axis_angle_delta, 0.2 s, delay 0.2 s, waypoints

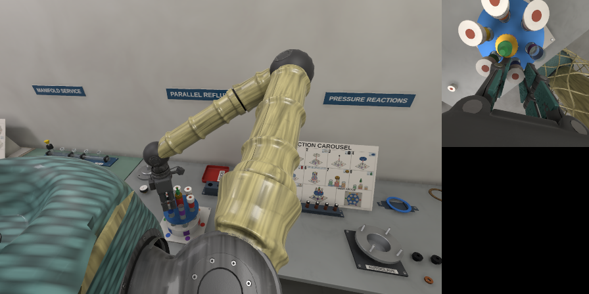R 513 10 177, 0 0 -100, -94 -35 0, 28. Base. Camera -48 -234 789, 84 4 -54, 3 -100 -4

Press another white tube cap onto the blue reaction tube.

position: 0.0 0.0 1.0; rotation: -0.46 -0.17 -0.87 0.6; gripper: 1.5
